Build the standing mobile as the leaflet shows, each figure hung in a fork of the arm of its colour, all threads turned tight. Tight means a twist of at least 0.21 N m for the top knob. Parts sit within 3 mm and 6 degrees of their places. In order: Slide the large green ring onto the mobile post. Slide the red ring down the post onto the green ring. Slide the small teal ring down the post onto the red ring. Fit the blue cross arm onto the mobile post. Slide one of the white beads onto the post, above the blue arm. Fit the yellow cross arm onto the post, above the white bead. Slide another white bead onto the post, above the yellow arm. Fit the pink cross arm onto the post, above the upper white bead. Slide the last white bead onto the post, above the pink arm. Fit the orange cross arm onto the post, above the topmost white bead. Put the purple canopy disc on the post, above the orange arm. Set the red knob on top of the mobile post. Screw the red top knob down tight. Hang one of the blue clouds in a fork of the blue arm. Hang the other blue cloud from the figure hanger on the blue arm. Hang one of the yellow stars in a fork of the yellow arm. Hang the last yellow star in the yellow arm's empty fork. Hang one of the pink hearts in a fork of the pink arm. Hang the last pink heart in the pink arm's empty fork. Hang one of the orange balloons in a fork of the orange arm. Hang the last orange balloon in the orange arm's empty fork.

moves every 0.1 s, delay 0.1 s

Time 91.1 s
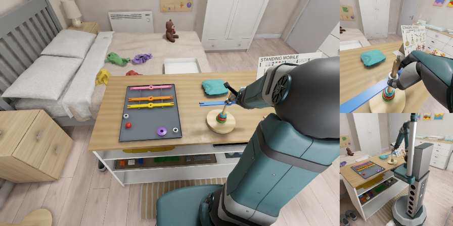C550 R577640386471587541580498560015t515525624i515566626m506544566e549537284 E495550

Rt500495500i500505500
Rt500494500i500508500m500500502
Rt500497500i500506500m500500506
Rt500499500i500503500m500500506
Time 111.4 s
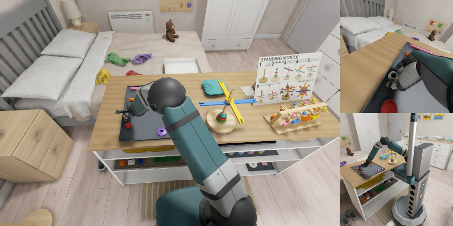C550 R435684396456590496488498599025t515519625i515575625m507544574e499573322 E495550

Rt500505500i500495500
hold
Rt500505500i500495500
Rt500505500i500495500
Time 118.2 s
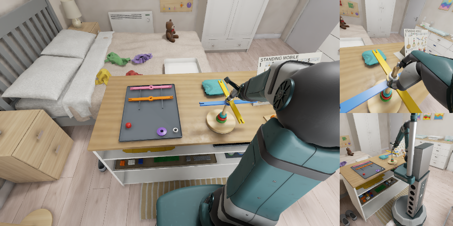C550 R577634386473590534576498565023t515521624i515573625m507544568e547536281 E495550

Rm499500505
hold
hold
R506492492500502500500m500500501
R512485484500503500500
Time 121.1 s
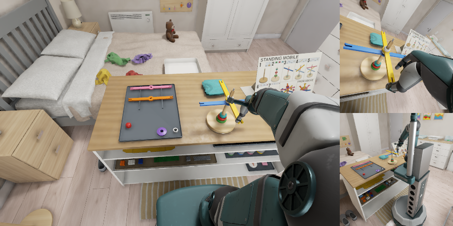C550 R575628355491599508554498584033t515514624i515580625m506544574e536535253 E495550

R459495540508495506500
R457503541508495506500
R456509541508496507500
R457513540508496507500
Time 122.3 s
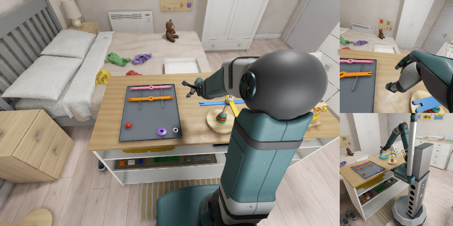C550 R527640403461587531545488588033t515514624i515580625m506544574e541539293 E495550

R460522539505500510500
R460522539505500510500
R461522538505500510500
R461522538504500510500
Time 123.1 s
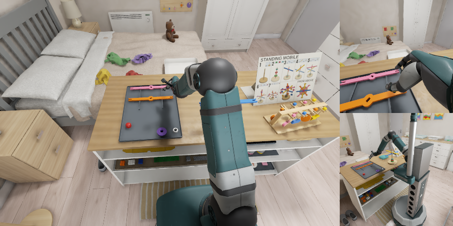C550 R494657434440569540548491587033t515514624i515580625m506544574e529561325 E495550

R463525538503501510500
R464525538503501511500
R465526538503501511500
R468526535503501510500
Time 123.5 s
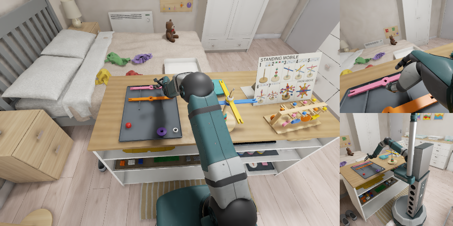C550 R478666450431558543550495586033t515514624i515580625m506544574e521579337 E495550

R476522528502501508500
R485515519501501505500
R493508510501500503500
hold
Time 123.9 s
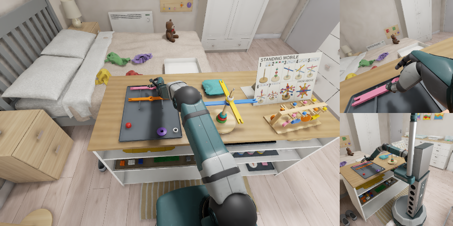C550 R469673460426551545551498586033t515514624i515580625m506544574e516597343 E495550

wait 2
R501500500500500500500
hold
R500504500
R500510499
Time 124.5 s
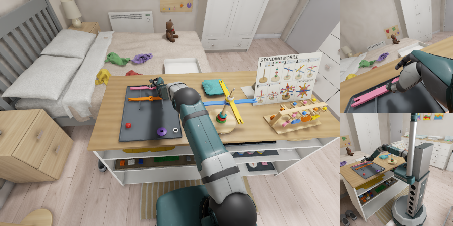C550 R469674461426550545551498586033t515514624i515580625m506544574e516599343 E495550

R500516499
R500518499
R500518499
R500514499
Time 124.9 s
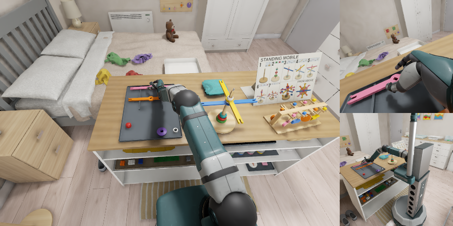C550 R469679460426550545551498586033t515514624i515580625m506544574e516603344 E495550

R500509499
hold
hold
Rt500507500i500495500
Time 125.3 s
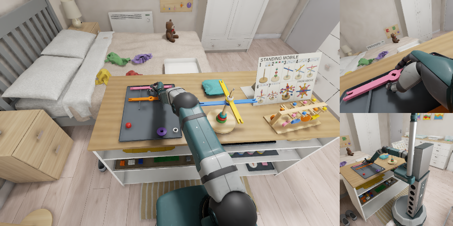C550 R468683460426550545551498586033t515514624i515580625m506544574e516606345 E495550

hold
Ri500495500
Rt500505500i500495500
Ri500498500
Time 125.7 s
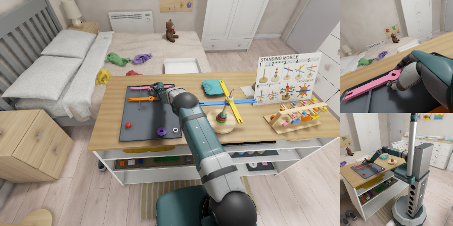C550 R469683460426550545551498586024t515520624i515576625m506543574e516606345 E495550

Rt500504500i500501500
Rt500504500i500501500
Rt500501500
Rt500503499i500495499
Rt501507498i501491499m500500497
hold
Rm501500497
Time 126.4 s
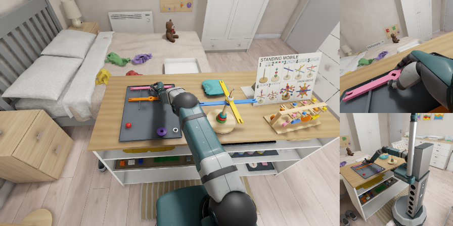C550 R469683460426550545551498586020t515524624i515574625m506544573e516606345 E495550

Rt501508499m501500497
Rm501500497
Rm500500497
R500501500t501507499m500500497
R500491499t500506499i500495499m500500497
R503478498t500505499m500500497
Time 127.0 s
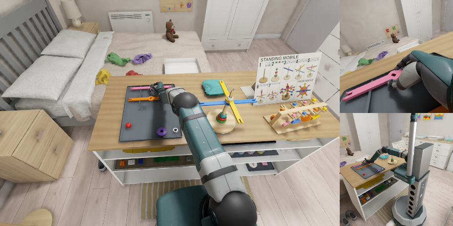C550 R469683460426550545551498586020t515524624i515574625m506544568e516606345 E495550

R513466492500502500500t500504499i500497499
R525463484499503500500t500503499i500497500
R534463477499504500500m500500501
R538464474500504499500m500500502
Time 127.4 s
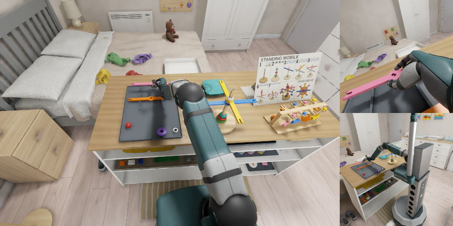C550 R475670456427550547553499585020t515524624i515574625m506544566e518593342 E495550

R540465473500504499500
R540466473499505499500
R540467473499505499500
R541468472499505499500
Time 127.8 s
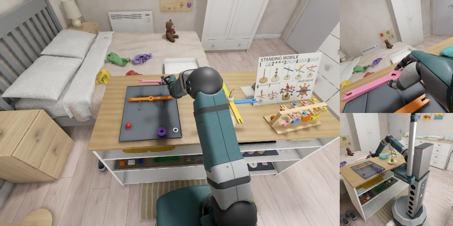C550 R492656445431551551558498581021t515524624i515574626m506544567e525573334 E495550

R541468472499505499500
R542468472499506499500
R542469471499506499500
R542470471499506499500
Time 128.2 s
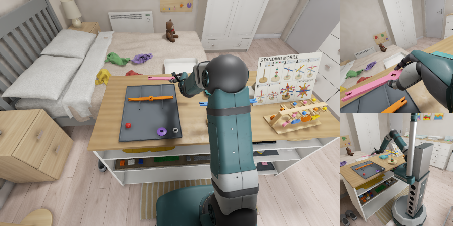C550 R509643434436552556565498576021t515524624i515574626m506544567e533557322 E495550

R543471471499507499500
R543471471499507499500
R543471471499507499500
R543471471499508499500
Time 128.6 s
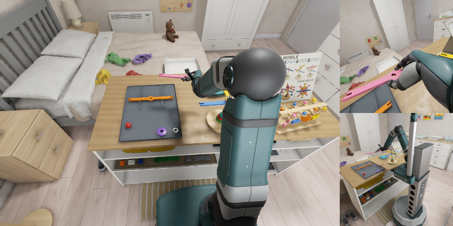C550 R526631422441553561571498570021t515524624i515574626m506544567e539546307 E495550

R544473470499508499500
R544474469499509499500
R545476468499509499500
R545478468499510499500
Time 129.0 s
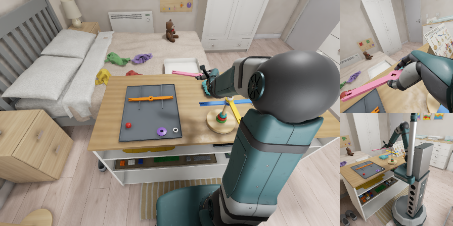C550 R543620410449554567579498562021t515524624i515574626m506544567e543539291 E495550

R546481467499510500500
R547484466499511500500
R547487464499511499500
R547491463499511499500
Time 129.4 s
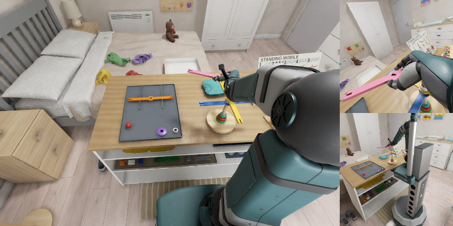C550 R561613397459555573587499550021t515524624i515574626m506544567e544535275 E495550

R547496462499512499500
R547500462498513500500
R545505462498513500500
R542508464499512499500
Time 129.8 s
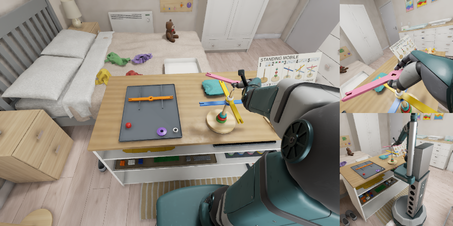C550 R580611382472556578594499535021t515524624i515574626m506544567e541534263 E495550

R534508471499510499500
R525506480499507499500
R514504489499504500500
hold
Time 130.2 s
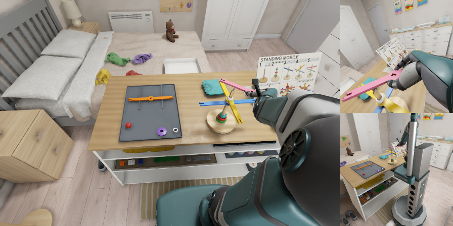C550 R592614372482557580597498523021t515524624i515574626m506544567e539535260 E495550

hold
hold
R501500499
hold
R501502500498499499500
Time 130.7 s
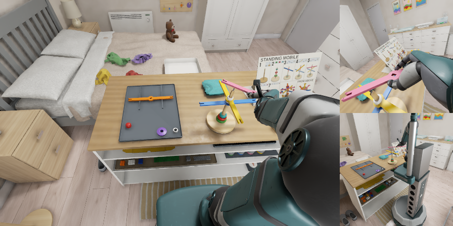C550 R592615371483558580597498522021t515524624i515574626m506544567e539535260 E495550

R501508501495498498500
R502510503490496497500
R503509505486494496500
R504505507483492495500
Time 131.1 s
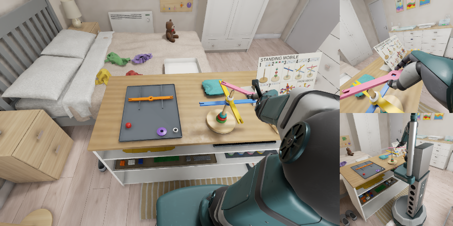C550 R593618371481566573596498526021t515524624i515574626m506544567e540534261 E495550

R505504508483491495500
R505502509484490494500t501503500i501497500m500500501
R505500510485489493500t500502500i500497500
R504498508488490494500t500502501i500495500m500499507
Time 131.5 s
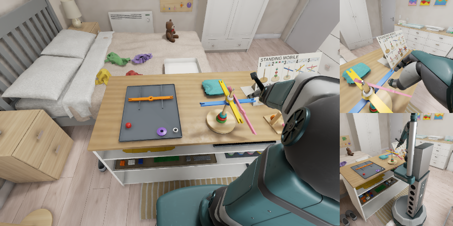C550 R595620374479582553592498540015t515527624i515571625m506544568e542534266 E495550

R502499504t500502501
Rt500502500i500495500m500500505
R499500500500500500500t500504500i500495500
Rt500504500i500495500
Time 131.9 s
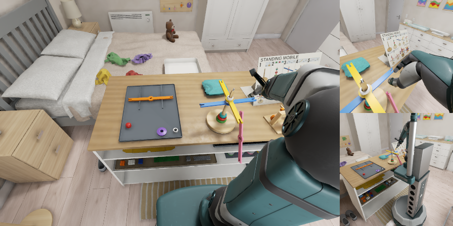C550 R595620375479587545589498546010t515529624i515566625m506543574e544534268 E495550

Ri500495500
Rt500504500i501495500
Rt500504500i501495500
Rt500504500i501495500
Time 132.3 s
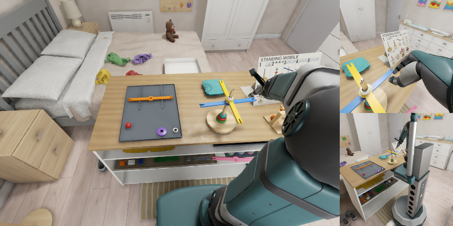C550 R595620375479587545589498546003t516534624i516559626m506544574e544535268 E495550

Rt499504500i500495500
Rt499505500i500495500
Rt500505500i501495500
Rt500505500
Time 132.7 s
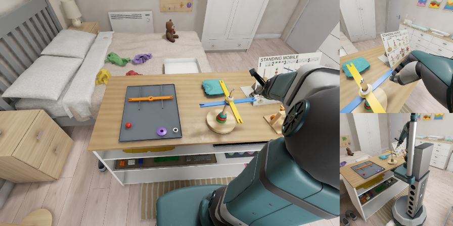C550 R595620375479587545589498546000t515539625i516554626m506544574e544535268 E495550

Rt501504499i501495499m500500499
Rt501505498i501493498m500500497
hold
Rm500500497
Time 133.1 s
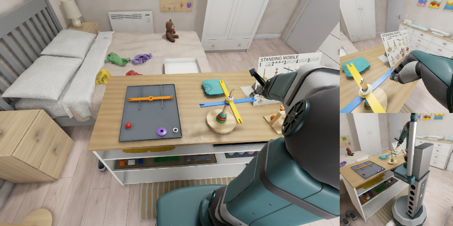C550 R595620375479587545589498546000t515540625i517551626m506544573e544535268 E495550

Rm500500497
Rm500500497
Ri500496499
R500499498498499499500t500502499i500499499
R500496494495497498500t500491501i499511502m500500502
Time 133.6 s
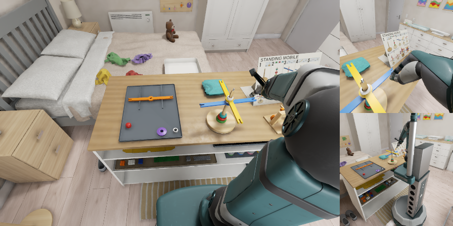C550 R595620375479587545589498546000t515540624i517551626m506544569e544535268 E495550

R500493490492494497500t500478501i498525502m500500505
R500491486488492496500t500474500i498531501m500500505
R500490483486490496500t500479499
R500489481485488496500i500513498
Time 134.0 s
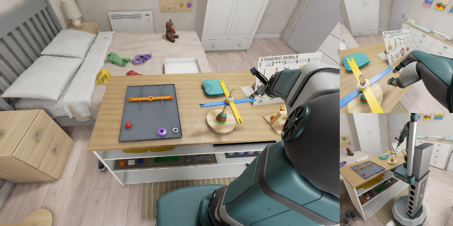C550 R595618371479592534585500552019t515522626i515570628m506543573e542534266 E495550

R500488480485488496500m500500501
R500489481485487496500i500502499
R500490481486487497500t501500500i500500499
R500489481486487498500t500501500
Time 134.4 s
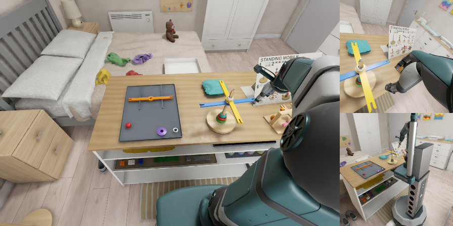C550 R595613362481598511575507565037t515511624i515583626m506543574e541534264 E495550

R500489481486487499500t500501500
R500490481486486499500
R500492483488488499500
R500494487492491500500
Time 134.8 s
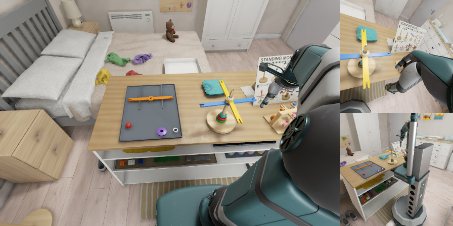C550 R595609354484598488562519576036t515512624i515582625m506544574e541534263 E495550

R500496492495494500500
R500498497497497500500
hold
hold
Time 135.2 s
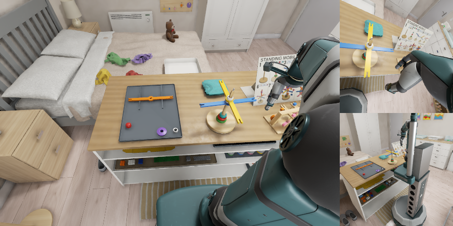C550 R595607350486597479555526580036t515512624i515582625m506544574e541534263 E495550

E499500
E491501
E473502
E448505
E421507
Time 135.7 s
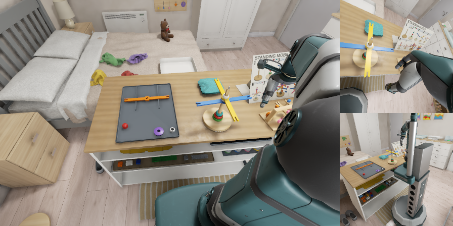C550 R589607355487597478550526583036t515512624i515582625m506544574e539534266 E491550

E395509
E371511
E351513
E335515
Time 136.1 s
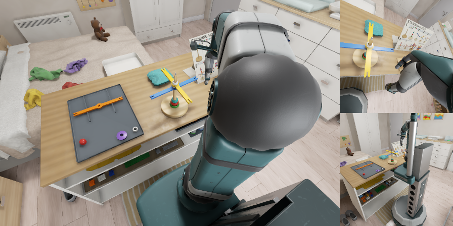C553 R529607380497597474511526596036t515512624i515582625m506544574e521534278 E467552

E323516
E316517
E315516
E319516
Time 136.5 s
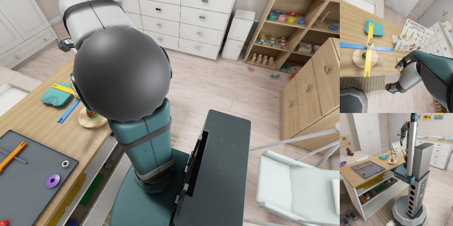C556 R423605361515597479444526579036t515512624i515582625m506544574e484532280 E425556

E328515
E342514
E360513
E382511
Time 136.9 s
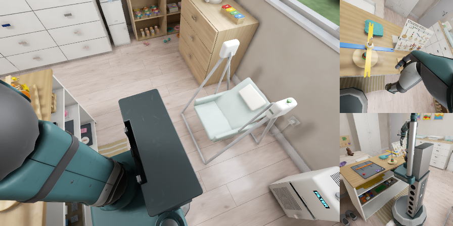C560 R357604279525597494406526523036t515512624i515582625m506544574e457531258 E384560

E407508
E435505
hold
hold
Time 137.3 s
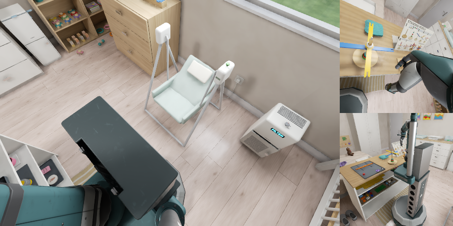C562 R350604222526597504404526486036t515512624i515582625m506544574e451531240 E362562

hold
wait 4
E502501
E510501
E524501
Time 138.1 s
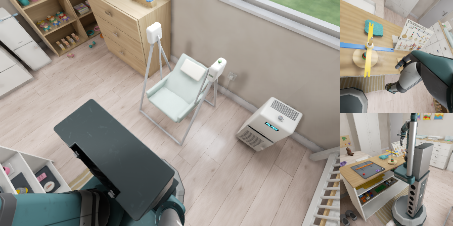C562 R351604217526597505405526483036t515512624i515582625m506544574e450531238 E360562

E543501
E564502
E585502
E604503
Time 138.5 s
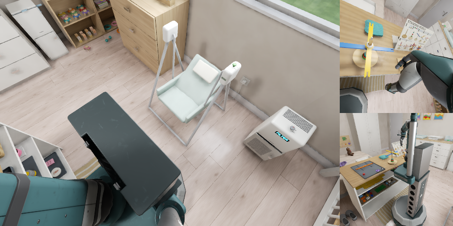C562 R350603238526597501403526497036t515512624i515582625m506544574e452531245 E368562

E622503
E639504
E655504
E668505
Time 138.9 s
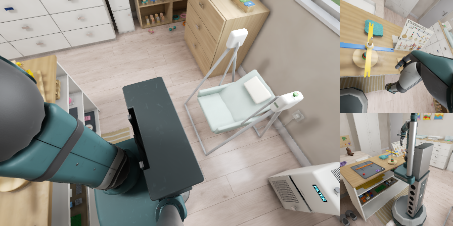C563 R369603306524597489412526541036t515512624i515582625m506544574e463530267 E395563

E679505
E688505
E695505
E698506
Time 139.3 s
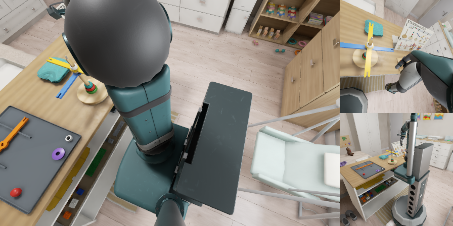C564 R450603376511597476461526588036t515512624i515582625m506544574e494530284 E436564

E700506
E699506
E696505
E689505
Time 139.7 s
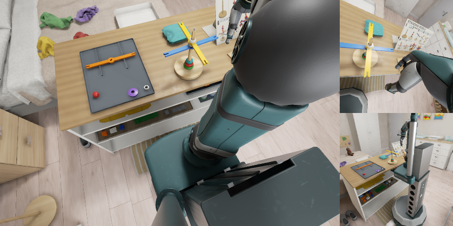C566 R571603368490597476539526589036t515512624i515582625m506544574e534530274 E484565

E681505
E670505
E658505
E643504
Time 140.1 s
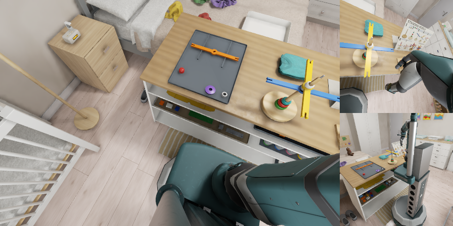C567 R645602282476597490589526537036t515512624i515582625m506544574e552529240 E528567

E627504
E609503
E589502
E568502
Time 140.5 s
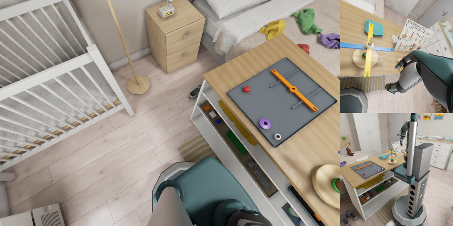C568 R648602198474597505595526483036t515512624i515582625m506544574e547529212 E560568

E547501
hold
hold
hold
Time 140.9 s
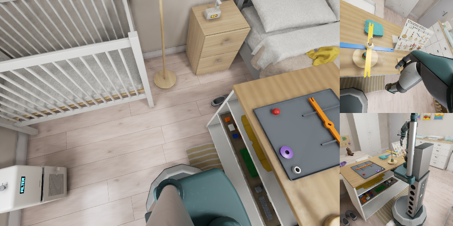C568 R635602164476597511588526461036t515512624i515582625m506544574e541529202 E574568

hold
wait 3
E497500
E480497
E452491
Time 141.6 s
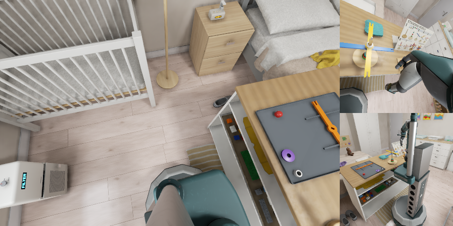C568 R634602162476597511588526460036t515512624i515582625m506544574e540529201 E575568

E417484
E385478
E360474
E346472
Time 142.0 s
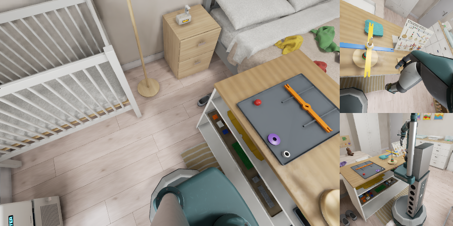C565 R649603199474597504595526484036t515512624i515582625m506544574e548530212 E560565

E344471
E355473
E377477
E409483
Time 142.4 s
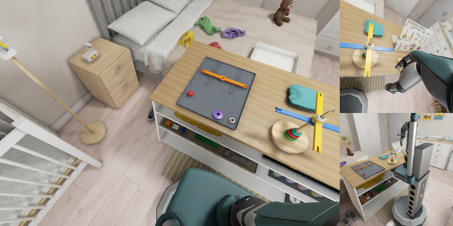C558 R641605291477597488586526543036t515512624i515582625m506544574e552532242 E523558

E446490
hold
hold
hold
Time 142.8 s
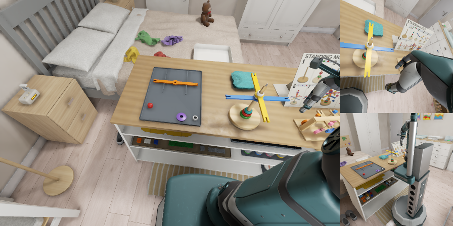C555 R616606330482597482569526568036t515512624i515582625m506544574e546533256 E506555

hold
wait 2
B500500499
B499500494
B496500485
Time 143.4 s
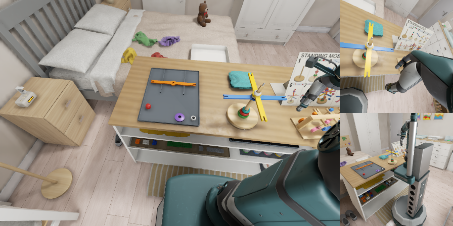C555 R615606331482597482568526568036t515512624i515582625m506544574e546533257 E505555

B494500473
R501500499 B491500462
R501500499 B489500451
B487501442
